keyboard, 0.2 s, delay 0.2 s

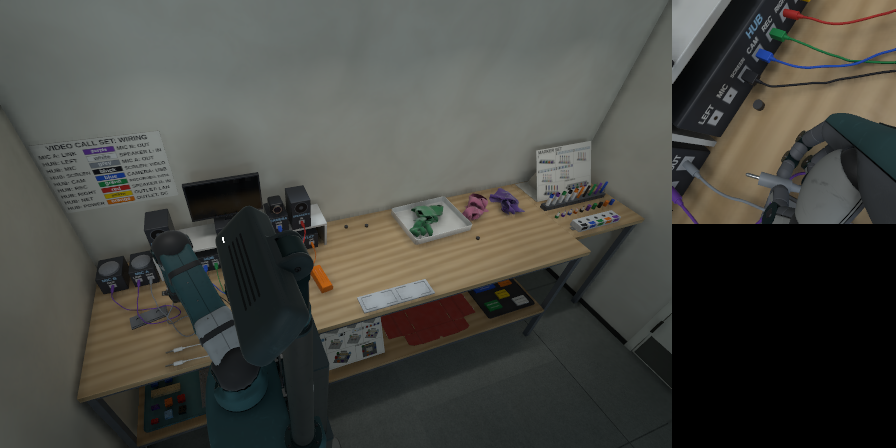R -626 1181 907, -86 47 20, 51 70 50, 1, tips 18 34 107, 21 55 108, 7 45 62. Base. Camera 1282, 2 66 75, 100 -3 0

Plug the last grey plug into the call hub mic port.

> d1 f18 w31 k2 e5 j1 x1
